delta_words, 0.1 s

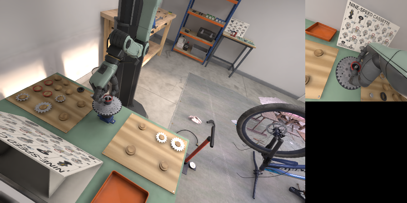R -82 490 472, 20 98 -5, -60 8 -79, 19, tips 22 29 129, 23 82 131, 8 53 81, -13 50 72. Base. Camera 637, 18 68 71, 97 -26 0

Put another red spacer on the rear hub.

R left 1 down 2 tipaway 0 close 4t500501499i500497499m500500500r500500500 B500500500
